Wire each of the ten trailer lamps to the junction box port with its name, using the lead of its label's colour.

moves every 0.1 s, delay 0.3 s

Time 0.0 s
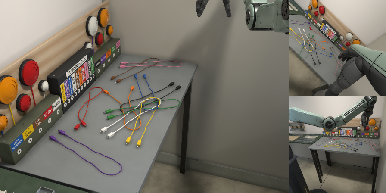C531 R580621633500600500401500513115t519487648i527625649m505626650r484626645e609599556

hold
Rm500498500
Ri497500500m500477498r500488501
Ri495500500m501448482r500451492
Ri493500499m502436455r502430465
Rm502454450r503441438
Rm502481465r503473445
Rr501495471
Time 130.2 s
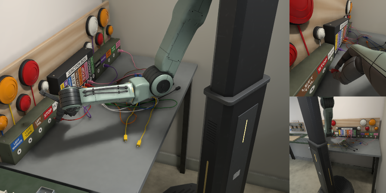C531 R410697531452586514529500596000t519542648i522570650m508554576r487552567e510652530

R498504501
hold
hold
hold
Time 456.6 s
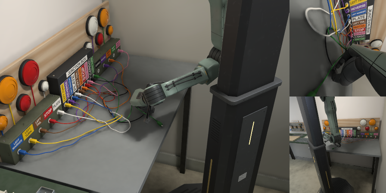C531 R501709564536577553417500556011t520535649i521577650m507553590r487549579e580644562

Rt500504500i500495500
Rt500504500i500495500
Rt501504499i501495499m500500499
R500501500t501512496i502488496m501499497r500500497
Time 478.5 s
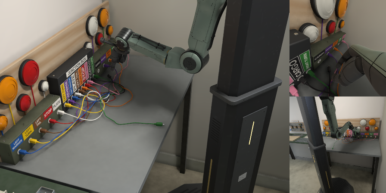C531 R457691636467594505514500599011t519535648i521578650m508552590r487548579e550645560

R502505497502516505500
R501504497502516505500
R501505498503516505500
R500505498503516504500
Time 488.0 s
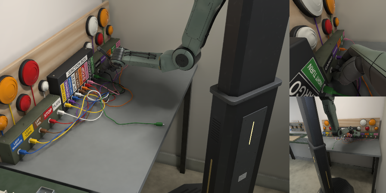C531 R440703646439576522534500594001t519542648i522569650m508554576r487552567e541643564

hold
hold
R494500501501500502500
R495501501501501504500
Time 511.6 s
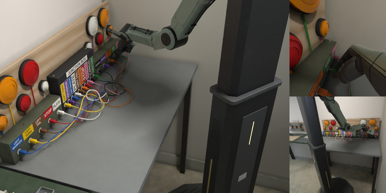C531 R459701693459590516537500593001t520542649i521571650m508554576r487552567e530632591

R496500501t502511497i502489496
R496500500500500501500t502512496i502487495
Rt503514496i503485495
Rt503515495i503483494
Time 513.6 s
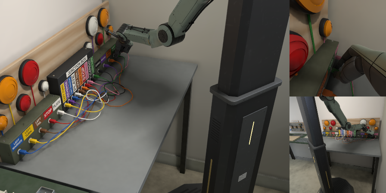C531 R457701694460590516538500592000t518544648i521571650m508554576r487552567e526630593

hold
hold
hold
R494501500501500502500
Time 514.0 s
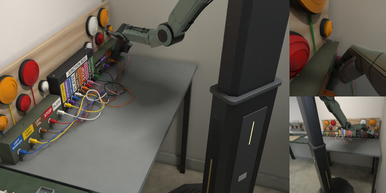C531 R456701694460590517538500592000t519544648i521571650m508554576r487552567e526629593

R495501500501501504500
R495501499501502504500
R494501499501503503500
R492500500499503498500
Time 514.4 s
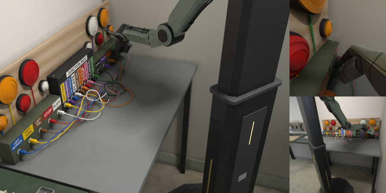C531 R456701694459589518539500592000t519544648i521571650m508554576r487552567e526629593

R491498500497500493500
R491498501498496493500t506520492
R492499502499493495500
R494500502500493501500
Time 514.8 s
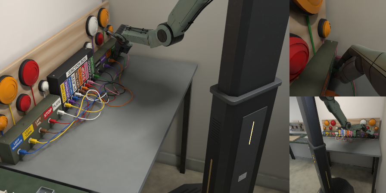C531 R456701694460590519543500590000t518544648i521571650m508554576r487552567e525629593

R495501501501494505500
R494501500501498505500
R494501500501502504500
R493501500501502502500
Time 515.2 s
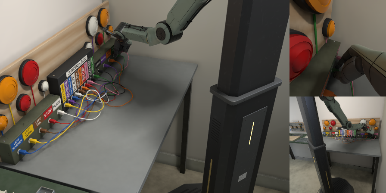C531 R456701695463592515536500593000t519544648i521571650m508554576r487552567e524628595

R493500500
hold
hold
R498500499t506519494i504479492
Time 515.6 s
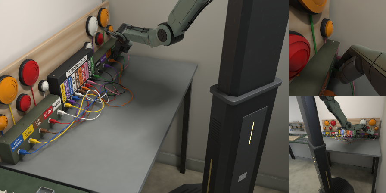C531 R456701694460590516538500593000t519544648i521571650m508554576r487552567e526629594

R502500499t504514496i502484495
R502500499t501505499i501494499
R501499499t499500500i499500500
Rt499500499i500500499
Rt499499499i500500499
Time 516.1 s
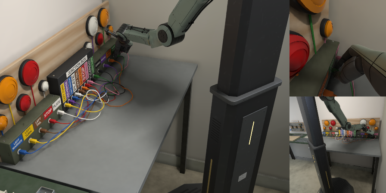C531 R456701694459590517537500593000t520544648i522571650m508554576r487552567e527630593

Ri500500499
Rt500499500
R501499499
R501497500
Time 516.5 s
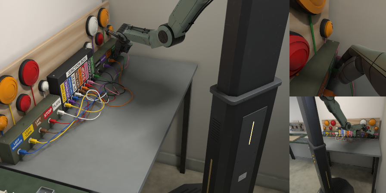C531 R456701694459590516537500593002t519542648i521574650m508554576r487552567e527630593

R501495500i500499500
R502493499
R503493499
R504492499t500496500i500502500m500499506r500498505
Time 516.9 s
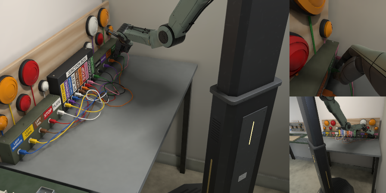C531 R457700694459590516537500593003t519542648i521574650m508554576r487552567e527630592

R510489497t500494500i499503500m500499505r500496508
R516485494t500496501m500499509r500497509
R521480488t500494501i499504500m500500505r500499507
R524477481499500499500t500492500i499507500m499501505r500500505
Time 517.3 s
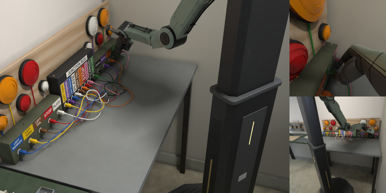C531 R458697694459590516537500593005t519540648i521575650m508553579r487550570e529632591

R524475474499500498500m499500503
R522474470499500497500t501496500m500500503
R520474467498500496500m500500502
R519474466498500496500m500500502
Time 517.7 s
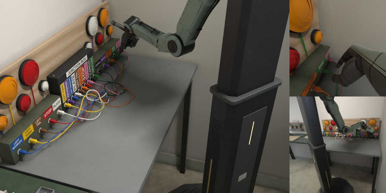C531 R468688687460590516537500593016t519531648i520581650m508553586r487548579e537637583

R517477469498500497500
R514480473499500497500
R509486481499500498500
R506492489
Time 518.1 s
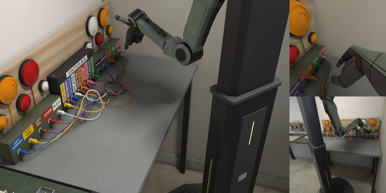C531 R476676672464592515538500593020t520529649i520583650m508553589r487548579e545642573

R502497495499499499500
R500499499
hold
hold
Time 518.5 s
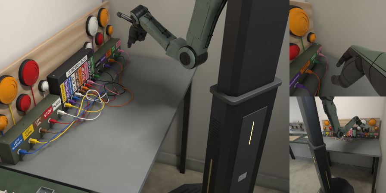C531 R480671664466593514538500593020t520529649i520584650m508553589r487548579e549644567

hold
hold
hold
hold
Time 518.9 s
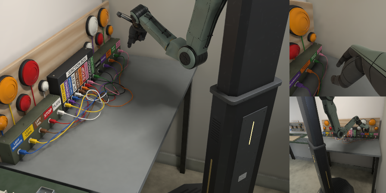C531 R480671664467593513537500593020t520529649i520584650m508553589r487548579e549644567

hold
hold
hold
hold
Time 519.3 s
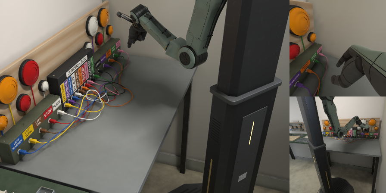C531 R480671664467593513537500593020t520529649i520584650m508553589r487548579e549644567

hold
hold
hold
hold
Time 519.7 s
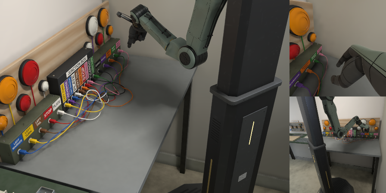C531 R480671664467593513537500593020t520529649i520584650m508553589r487548579e549644567

done
